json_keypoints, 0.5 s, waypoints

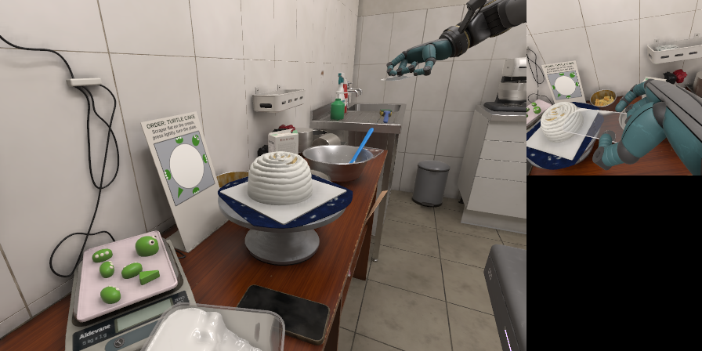R 382 -182 1165, 26 73 -63, 93 -36 -3, 23, tips 13 15 91, 14 64 92, 5 38 53. Base. Camera 328 527 1182, 48 -80 -35, -86 -50 -3
{"arm": {"points": [349.9, -270.1, 1239.7, 361.5, -174.2, 1165.3, 401.9, -189.9, 1163.9], "thumb": [12.9, 15.1, 91.0], "index": [14.0, 64.1, 91.7], "middle": [4.9, 38.0, 53.2]}, "base": [0.0, 0.0, 0.000]}

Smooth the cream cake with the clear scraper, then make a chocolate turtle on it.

{"arm": {"points": [352.1, -270.1, 1238.3, 370.6, -176.9, 1163.7, 397.0, -187.2, 1162.7], "thumb": [13.2, 20.1, 90.0], "index": [14.6, 59.1, 90.4], "middle": [4.9, 38.0, 53.3]}, "base": [88.9, -17.9, 0.171]}
